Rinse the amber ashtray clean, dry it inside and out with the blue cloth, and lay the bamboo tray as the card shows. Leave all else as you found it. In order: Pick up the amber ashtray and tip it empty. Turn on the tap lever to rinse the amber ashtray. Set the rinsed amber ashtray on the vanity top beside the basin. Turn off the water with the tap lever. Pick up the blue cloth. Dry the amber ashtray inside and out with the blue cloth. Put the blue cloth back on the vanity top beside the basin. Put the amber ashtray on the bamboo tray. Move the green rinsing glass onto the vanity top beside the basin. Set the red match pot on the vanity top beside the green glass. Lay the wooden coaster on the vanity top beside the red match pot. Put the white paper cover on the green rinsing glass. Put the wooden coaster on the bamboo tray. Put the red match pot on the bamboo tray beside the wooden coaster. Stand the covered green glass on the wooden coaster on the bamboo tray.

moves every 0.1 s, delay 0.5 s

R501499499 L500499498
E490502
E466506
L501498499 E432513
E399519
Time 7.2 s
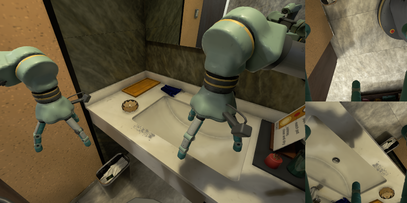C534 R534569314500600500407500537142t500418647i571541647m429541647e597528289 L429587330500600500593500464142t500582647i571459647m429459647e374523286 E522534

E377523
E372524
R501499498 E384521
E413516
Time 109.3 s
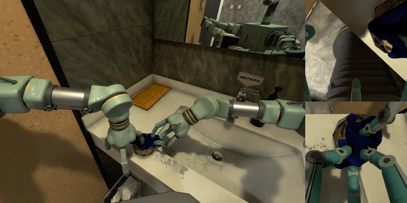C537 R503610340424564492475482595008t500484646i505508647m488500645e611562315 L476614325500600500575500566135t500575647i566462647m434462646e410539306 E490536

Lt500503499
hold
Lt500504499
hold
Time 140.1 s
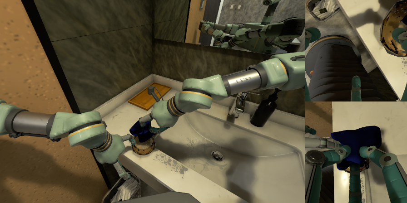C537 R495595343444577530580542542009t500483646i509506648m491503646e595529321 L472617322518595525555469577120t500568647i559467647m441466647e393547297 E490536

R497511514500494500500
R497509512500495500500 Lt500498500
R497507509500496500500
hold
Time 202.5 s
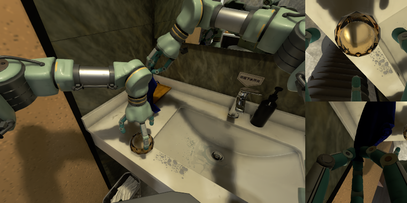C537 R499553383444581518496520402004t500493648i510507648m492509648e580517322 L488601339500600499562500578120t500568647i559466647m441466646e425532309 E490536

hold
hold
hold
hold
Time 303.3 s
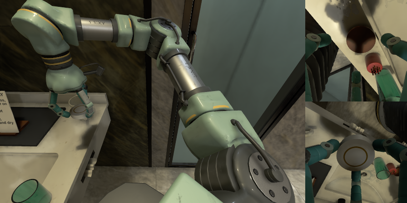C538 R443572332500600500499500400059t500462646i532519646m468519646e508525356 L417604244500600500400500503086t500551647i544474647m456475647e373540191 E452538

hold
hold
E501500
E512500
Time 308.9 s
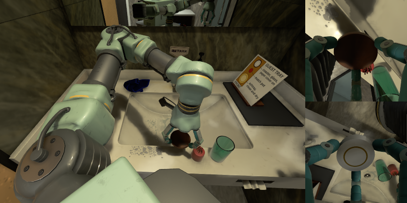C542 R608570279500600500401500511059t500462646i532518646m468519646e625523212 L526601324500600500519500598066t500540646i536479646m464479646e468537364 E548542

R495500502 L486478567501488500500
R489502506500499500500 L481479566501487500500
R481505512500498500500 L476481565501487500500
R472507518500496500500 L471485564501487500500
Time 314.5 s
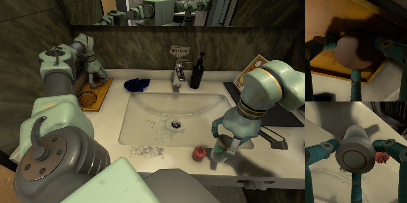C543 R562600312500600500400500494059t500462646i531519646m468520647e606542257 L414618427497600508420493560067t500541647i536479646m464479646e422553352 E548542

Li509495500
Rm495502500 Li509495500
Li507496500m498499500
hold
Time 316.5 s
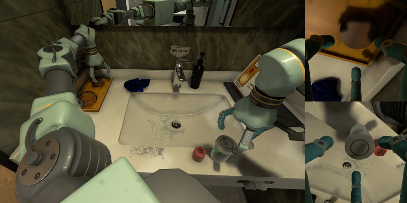C543 R568586310501600501400501493079t500452647i541523646m459524647e609532252 L424606427499600505424496565065t500539647i537478647m466480646e425548353 E548542

R552482455e522494449 L567482484499513500500t500502501m498499501
R548483450 L567481480500513500500i502499501
R544483446 L566481477500513500500
R539483443 L565481474500513499500
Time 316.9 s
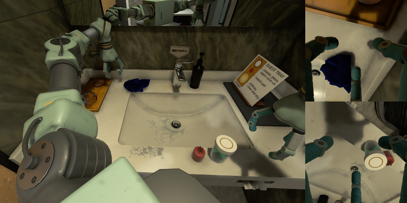C543 R588581302500600501400500494079t500452647i541523646m459524647e617528237 L446601426500600501435499576057t500536646i533481646m469482646e431544356 E548542

R534483441 L564481472500513499500
R527485447 L563481470500513499500
R520488457 L562481468500513500500
R513492472 L560482465500513500500
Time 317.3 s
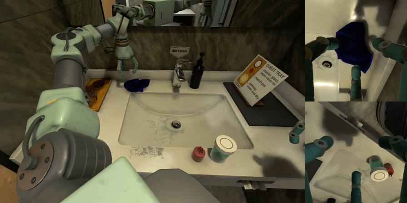C543 R604576287501600501400501493079t500452647i541523646m459524647e624526219 L468596421500600500446500584059t500538647i533481646m468481647e436540358 E548542

L559482462500513500500
L556484458500514500500
L553486453499514500500
L550489449499514499500
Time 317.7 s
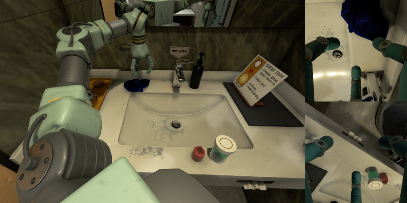C542 R614572270501600501400501493079t500452647i541523646m459524647e627524201 L488590413500600500459500591059t500538647i533481646m468481647e442537360 E548542

L547492446500513499500
L545495444500513499500
L543498442500513500500e526492501
L541500440499513500500
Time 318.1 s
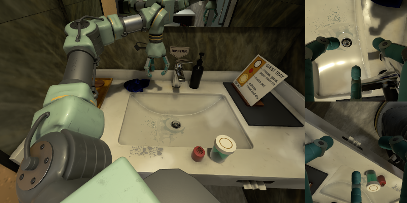C542 R616571267501600501400501493079t500452647i541523646m459524647e627523198 L507585400500600500474499596059t500538647i533481646m468481647e449533360 E548542

L538501438500514500500
L534502436500514500500
L530504435500514500500
L525505433499513500500
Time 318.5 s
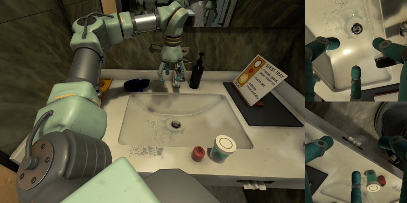C542 R616571267501600500400501493079t500452647i541523646m459524647e627523198 L523584383500600501488500599059t500538647i533481646m468481647e455531361 E548542

L521506432499513500500
L516506430499513500500
L513506430500514499500
L507506429500514499500
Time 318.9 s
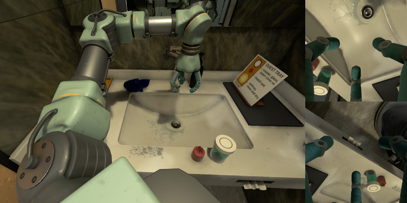C542 R616570267501600500400501493079t500452647i541523646m459524647e627523198 L535585363500600501504499600059t500538647i533481646m468481647e464529361 E548542

L503506429499514499500
L498510430499513500500
L496515434499512500500
R499499499 L496521449500509500500
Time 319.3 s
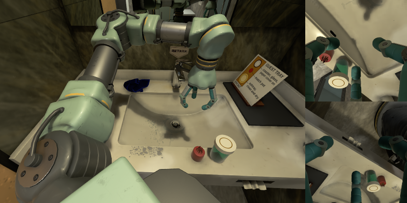C542 R616570267501600500400501493079t500452647i541523646m459524647e627523198 L541587341500600501518499598059t500538647i533481646m468481647e474529361 E548542

L497524469
L498521487499502500500
L498513496499501500500
hold
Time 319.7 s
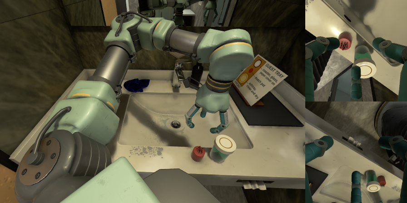C542 R616570267501600500400501493079t500452647i541523646m459524647e627523198 L542590319500600501533499594059t500538647i533481646m468481647e485530360 E548542

L499500500
hold
hold
hold
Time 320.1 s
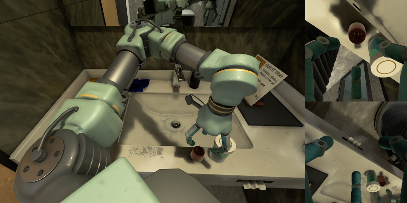C542 R616571267501600501400501494079t500452647i541523646m459524647e626523198 L541597312500600500537500593059t500538647i533481646m468481647e491534360 E548542

hold
L498499500
L498500502
hold
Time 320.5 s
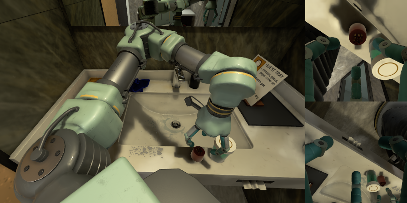C542 R616571267501600501400501493079t500452647i541523646m459524647e627523198 L541598312500600500538500593059t500538647i533481646m468481647e491535360 E548542

R498498500
hold
hold
hold
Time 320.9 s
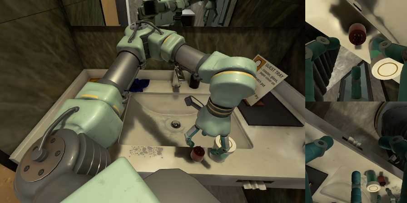C542 R616571267501600501400501494079t500452647i541523646m459524647e627523198 L541598312500600500538500593059t500538647i533481646m468481647e490535360 E548542

R499499499 L499504499
L499510500
L500520500
L500528500
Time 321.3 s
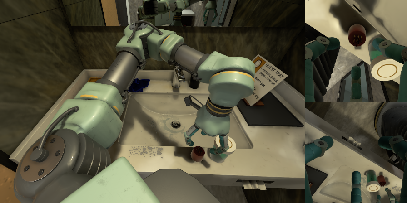C542 R615570267501600500400501494079t500452647i541523646m459524647e627523198 L541598312500600500538500593059t500538647i533481646m468481647e490535360 E548542

L500530500
L500528500e506515500
L499524500e504512500
L499521500e503511500
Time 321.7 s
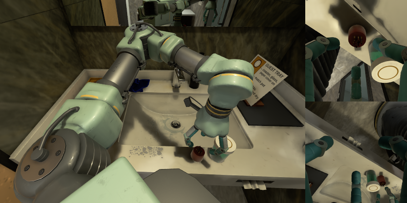C542 R615570267501600501400501494079t500452647i541523646m459524647e627523198 L541601312500600500538500593059t500538647i533481646m468481647e490537361 E548542

L499517499e502512501
L499512499500500500500e503510500
hold
L499502500
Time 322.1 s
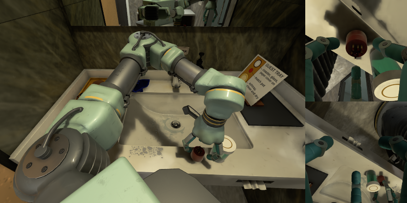C542 R615571267501600500400501494079t500452647i541523646m459524647e627523198 L542611312500600500538500593059t500538647i533481646m468481647e492542361 E548542

hold
Lt500496500i497502500m504502500
Lt500488500i490506500m510506500
Lt500488500i490506500m510506500
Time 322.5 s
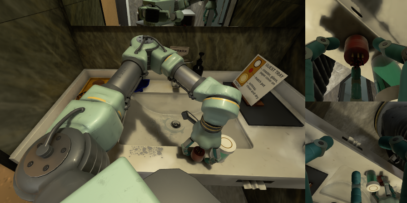C542 R615571267501600501400501494079t500452647i541523646m459524647e627523198 L541615312500600500538500593059t500538647i533481646m468481647e492545361 E548542

Lt500489500i490506500m510506500
Lt500497499i497502499m504502499
Lt500495497i494503497m507504496
Lm507505496
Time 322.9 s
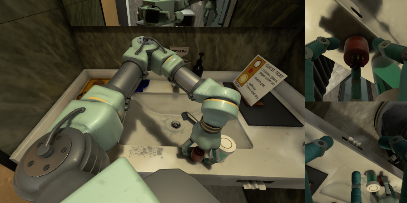C542 R615571267501600501400501493079t500452647i541523646m459524647e627523198 L541616313500600500538500593052t500533647i530483647m471483647e492545361 E548542

Lt500493498i492504498m508506497
hold
L499499499t500492498i492504497m509506497
Lt500493498i493504497m508506497
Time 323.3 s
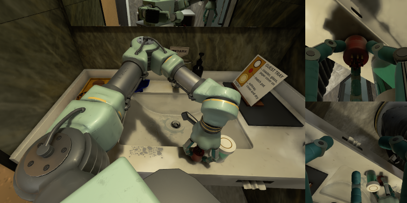C542 R615571267501600501400501494079t500452647i541523646m459524647e627523198 L541616313500600500538500593038t500527647i523487646m477486647e492545361 E548542

hold
hold
L499490499
L499479500
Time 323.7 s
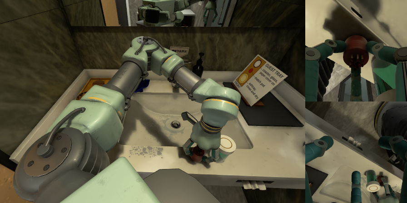C542 R615571267501600501400501494079t500452647i541523646m459524647e627523198 L541616313500600500538500593037t500526646i523487646m477486646e492545361 E548542

L500460500
L499445500
L499435502t500492497i492504497m510507496
L498433508t500491497i491505497m511507496
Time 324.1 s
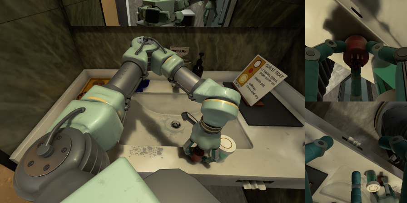C542 R615571267501600501400501494079t500452647i541523646m459524647e627523198 L541616312500600500538500593037t500526647i523487646m476486646e492545361 E548542

L497445525t500490497i490505496m512508495
L496461544500499500500
L494477560
L492486568500498500500i490506496
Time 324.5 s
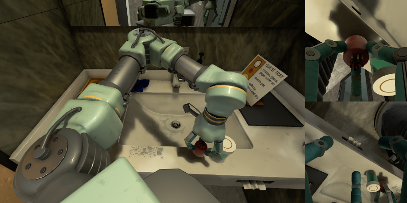C542 R615571267501600500400501494079t500452647i541523646m459524647e627523198 L541601313500600500538500593037t500526647i523487646m477486646e490536360 E548542

L488490570
L485491569501498500500
L480491567
L475490566501498500500
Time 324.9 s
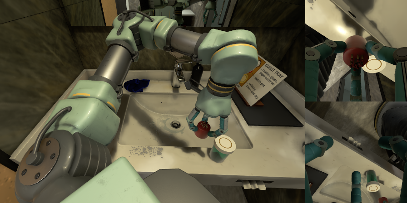C542 R615571267501600501400501493079t500452647i541523646m459524647e627523198 L541586324500600500537500593036t500525647i522487646m477486646e480528360 E548542

L470491564
L466491562
L463493560501499500500
L459494557
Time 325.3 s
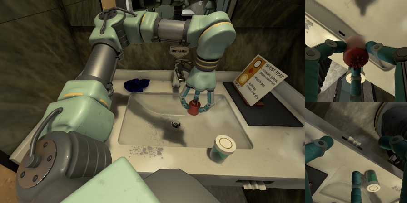C542 R615571267501600500400501493079t500452647i541523646m459524647e627523198 L536584347500600500535500594036t500525647i522487646m477486646e467528361 E548542

L455497554501498500500
L450499550
L446502546
L443505542500499500500
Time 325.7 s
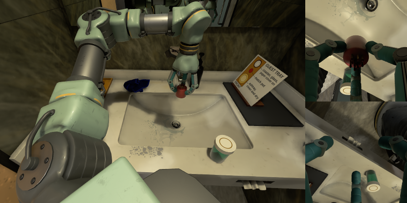C542 R615571267501600500400501493079t500452647i541523646m459524647e627523198 L526581367500600500534500594036t500525647i522487646m477486646e456528360 E548542

L441507538500498501500
L440509535
L439510533
L438511531501499500500
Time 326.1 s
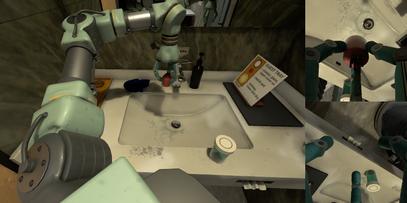C542 R615571267501600500400501493079t500452647i541523646m459524647e627523198 L511581385500600500532500595036t500525647i522487646m477486646e445531359 E548542

L437511529501499500500
L436511526501498500500
L434511522t500491496i490505496m511509495
L433511518
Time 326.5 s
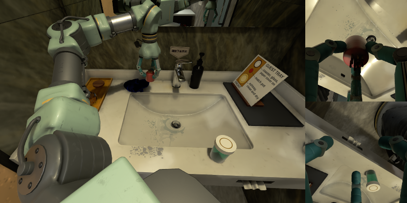C542 R616571267501600500400501494079t500452647i541523646m459524647e627523198 L492584397500600500531500595036t500525647i522487646m477486646e434535357 E548542

L431511514500498501500
L431511511
L430510507
L430510504500499500500
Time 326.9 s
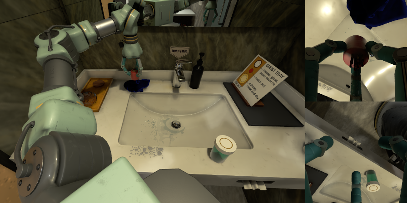C542 R616571267501600500400501493079t500452647i541523646m459524647e627523198 L471588406500600500529500596036t500525647i522487646m477486646e425540353 E548542

L430509500
L430509497500498500500
L431510494
L435513493
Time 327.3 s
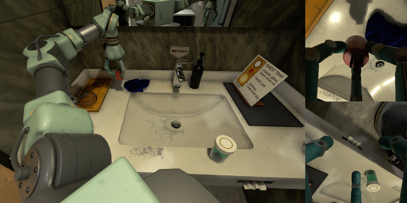C542 R616571267501600500400501493079t500452647i541523646m459524647e627524198 L449593411500600500528500596036t500526646i522487646m476487646e417547349 E548542

L452516494500499501500
L471519496
L488514498
hold
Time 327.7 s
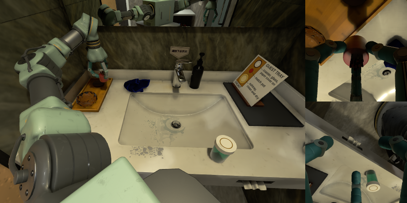C542 R616571267501600500400501493079t500452647i541523646m459524647e627524198 L426596411501600500526500597036t500526646i522487646m476487646e410554344 E548542

hold
hold
L500498498501500500500
hold
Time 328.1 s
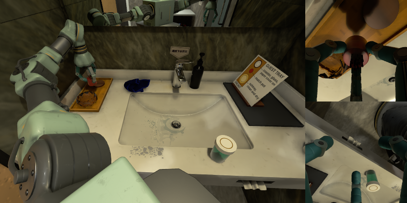C542 R616571267501600500400501494079t500452647i541523646m459524647e628524198 L414602410500600500525500597036t500526646i522487646m476487646e407559341 E548542

hold
L500497498
hold
L500500498
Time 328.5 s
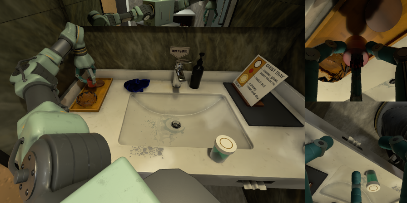C542 R616571267501600500400501494079t500452647i541523646m459524647e627524198 L413603410500600500525500597036t500526646i522487646m476487646e406559341 E548542

L500505498
L499512498i491506496m512508495
L499521497e497500499
L499524497e497501499
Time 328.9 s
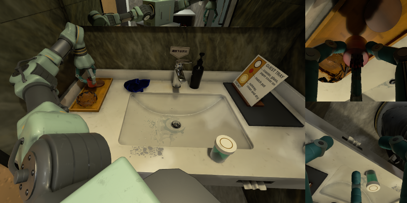C542 R616571267501600500400501493079t500452647i541523646m459524647e627524198 L414603410500600500525500597036t500526646i522487646m476487646e406559341 E548542

L500521498
L500515498500500500500
L500509498
L500504498t500495498i495503498m506504498
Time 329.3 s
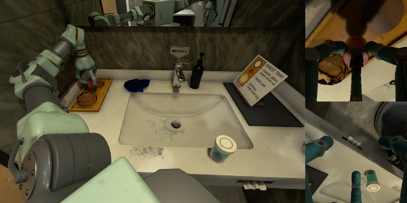C542 R616571267501600500400501494079t500452647i541523646m459524647e627524198 L413607410500600500525500597036t500526646i522487646m477487646e406560340 E548542

Lt500501500i499500500m501500500
Lt500501500i501499500m499499500
Lt500502500i502499500m498499500
Lt500503500i503498500m497498500
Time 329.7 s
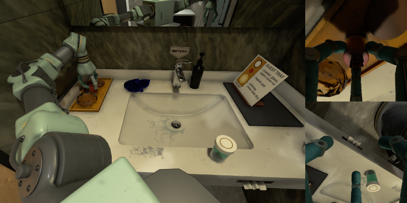C542 R616571267501600500400501493079t500452647i541523646m459524647e627524198 L413613410500600500525500597036t500526646i522487646m477487646e405561340 E548542

Lt500508500i507496500m493496500
Lm494497500
hold
hold
